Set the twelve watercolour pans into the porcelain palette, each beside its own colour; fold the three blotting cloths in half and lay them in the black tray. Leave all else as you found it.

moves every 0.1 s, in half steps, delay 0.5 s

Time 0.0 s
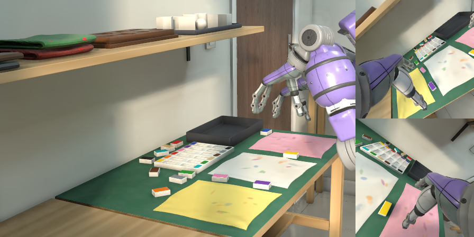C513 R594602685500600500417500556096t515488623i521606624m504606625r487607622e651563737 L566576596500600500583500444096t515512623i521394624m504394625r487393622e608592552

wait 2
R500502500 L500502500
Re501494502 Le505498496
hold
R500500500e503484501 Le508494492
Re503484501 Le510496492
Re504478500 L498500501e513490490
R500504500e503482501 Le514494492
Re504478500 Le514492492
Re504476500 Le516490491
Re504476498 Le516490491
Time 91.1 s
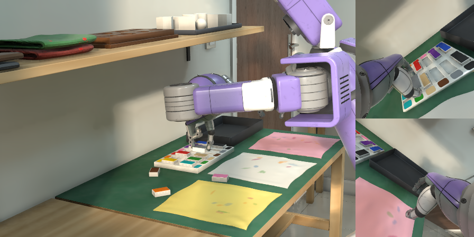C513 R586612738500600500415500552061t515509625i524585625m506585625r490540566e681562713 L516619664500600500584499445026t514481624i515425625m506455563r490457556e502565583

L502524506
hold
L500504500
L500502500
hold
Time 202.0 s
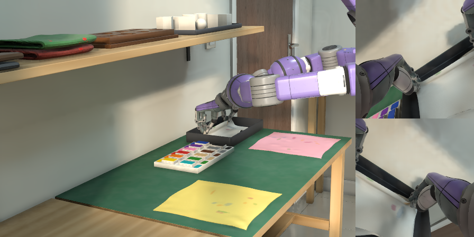C513 R545623773478597513418475551000t513535624i523545624m506548625r489543555e650565764 L520624733478597514582526449000t515468624i523455624m506456624r490457556e565571639

hold
hold
hold
hold
hold
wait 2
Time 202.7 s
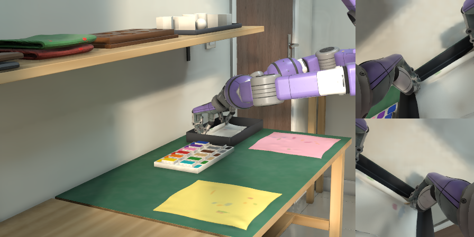C513 R543625775479597513418475551000t513535624i523545624m506548625r489543555e647566762 L518626734480597513583524449000t515468624i523455624m506456624r490457556e566571643

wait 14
Rt508542477
Rt506537483i495487493m498484489r500499502 Lt502477492i497508496m498506495r500500502
Rt504521493i498499498m499496495r501498506 L499502498t501486497i499498500m500497499r500501505
R503502501t502505499i501510501m500507499 Lt500494500i500491501m500489501r500500507
Rt502501501i501512502m500508500r501497507 Lt499495501i500488502m500488502r500502508
Rt502499501i500509501m501506500r500499505 Li499490500m499490501r500502506
Rt501498501i500506500m501505500r500499504
Rt500495500i500505500m500506500 Lt500504500i499494500m499495500
Rt500498500i501500500m500501500r500500501 L502500499t500502499i500500501m500498500
R502500499t500494500i500504500m500505500 L502500499t500507500i500496500m500492501
R502500499t500494500i500505500m500507500 L502500499t500507500i500496500m500491501
Rm500506500
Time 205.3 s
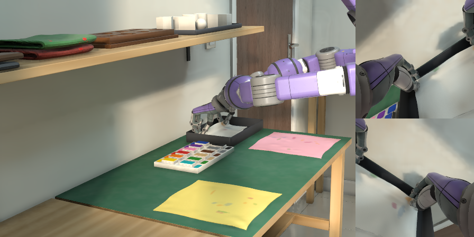C513 R544626775479597513418476551004t515537624i524557626m506556625r490540564e647566762 L518626733479597512583524449004t515463625i524444626m507444625r490459565e566571642

Li500497500
Lm500496500
Rt500499500m500502501
R500502500t500498500i500502500m500504501 Lt500502500i500498500m500495500
Lm500495501
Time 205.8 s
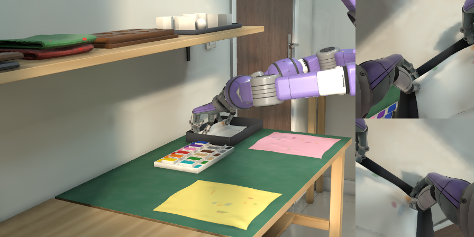C513 R544626775479597513418476551016t515532625i524562625m507563625r490540566e647566763 L518626733479597512583524449016t515468625i523438625m506438625r490460566e566571642

R500502500t500498500m500504501 Lm500495501
Rm500504500 L500502500t500502500i500498500m500496501
R500492500t500498500i500502500m500506500 L500492500t500502500i500498500m500496501
R500480500t500499500i500501500m500505500 L500480500
R503464497499500498500t500496500i500504500m500505500 L504464498t500504500i500497500m500496500
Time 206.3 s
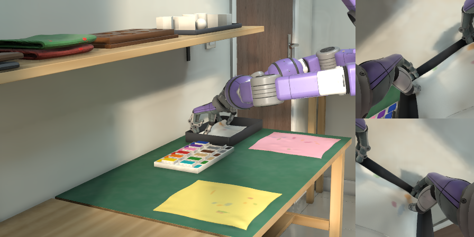C513 R544626775479597513418475551023t515528624i524566626m506566625r490540566e647566763 L518626733479597513583524449023t515472624i523435625m506433625r490460566e566571642

R510454492t500498500i500501500m500499500 L510456494499502498500t500502500i500498500m500501500
R515450489498500496500t500495500i500504500m500501500 L518452490498500496500t500505500i500496500m500499500
R521452489497500497500t500498500i500501500m500499500 L521452487498500496500t500502500i500498500m500502500
R520460490497500497500t500496500i500504500m500503500 L520462490498500496500t500504500i500497500m500498500
R514472492498500496500m500502500 L514472492497500497500i500498500
